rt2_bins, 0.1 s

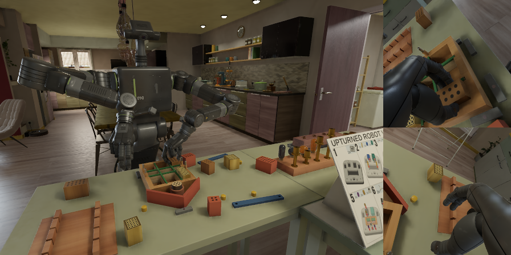R 431 -200 153, 0 -1 -100, 91 -42 0, 66, tips 15 6 125, 24 87 126, 6 87 126, -10 40 66, -21 40 59. L 318 23 64, -1 0 -100, 6 100 -1, 30, tips 15 -24 124, 24 -68 126, 6 -69 125, -10 -43 56, -22 -41 51. Base. Camera 1147 -336 462, -84 47 -26, 49 87 -1

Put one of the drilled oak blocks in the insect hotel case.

0 137 126 129 128 128 133 81 128 128 128 128 128 128 128 128 128 128 128 128 128 128 128 128 128 128 128 128 128 178 128 131 128 128 126 128 128 126 128 128 128 128 128 128 128 128 128 128
